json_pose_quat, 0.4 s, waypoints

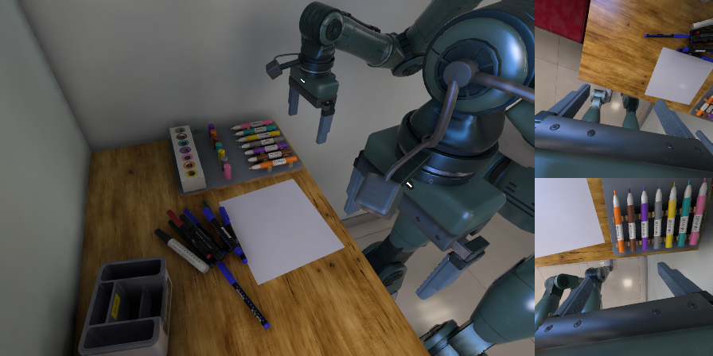R 287 -361 122, 0 0 -100, 0 -100 0, 110. L 418 -4 219, 0 0 -100, 0 -100 0, 110. Base. Camera 634 101 501, -34 -63 -70, -89 45 4
{"right": {"position": [0.287, -0.361, 0.122], "rotation": [0.000, 1.000, 0.000, -0.001], "gripper": 0.110}, "left": {"position": [0.418, -0.004, 0.219], "rotation": [0.000, 1.000, 0.000, -0.001], "gripper": 0.110}, "base": [0.000, 0.000, 0.000]}

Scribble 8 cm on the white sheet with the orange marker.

{"right": {"position": [0.286, -0.361, 0.122], "rotation": [0.000, 1.000, 0.000, 0.000]}, "left": {"position": [0.417, -0.004, 0.220], "rotation": [0.000, 1.000, 0.000, 0.000]}, "base": [0.032, 0.017, -0.002]}
